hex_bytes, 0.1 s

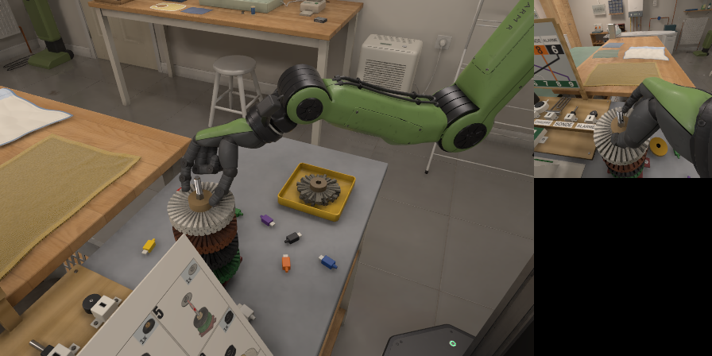R -112 385 442, -35 80 -49, -83 -2 56, 28, tips 15 17 124, 15 76 125, 7 45 63, -10 43 56. Camera 594, -1 63 78, 100 1 0

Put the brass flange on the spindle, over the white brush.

7D28077817D87FC8307568007CC80080083B8018007F78138007F6818
